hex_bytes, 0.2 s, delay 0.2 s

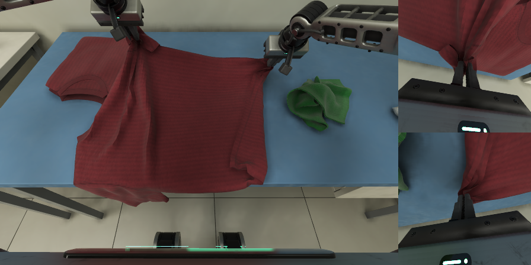R 252 381 549, 0 87 50, -100 0 1, 3. L -198 284 542, 0 87 50, -100 0 0, 8. Base. Head 0 56. Camera 1260, 0 83 56, 100 0 0

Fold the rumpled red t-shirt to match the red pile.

7DB7EC8697FF7EB801F2181A80B9018037AF800F1F800800800800800
